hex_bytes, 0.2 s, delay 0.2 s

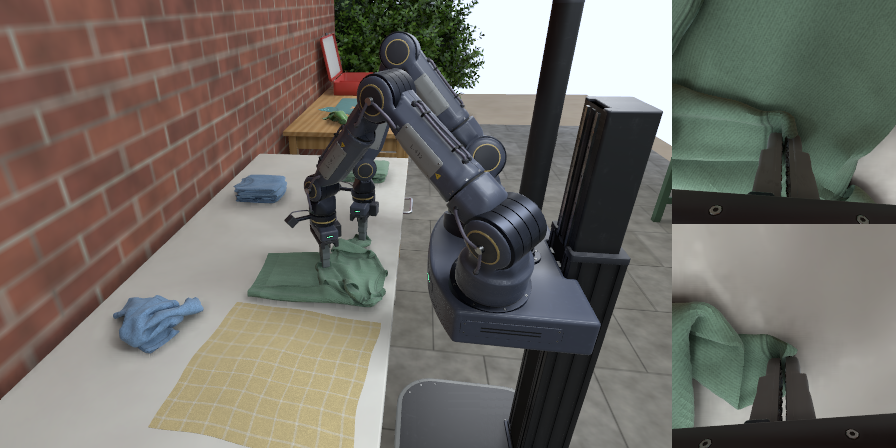R 64 642 1171, 0 100 0, 34 0 94, 3. L -47 634 1009, 0 100 -1, -31 0 95, 4. Base. Camera 1457, -1 46 89, 100 3 0

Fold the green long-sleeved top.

800800800800800800F9E80E7ED77D801800770FD2800800800
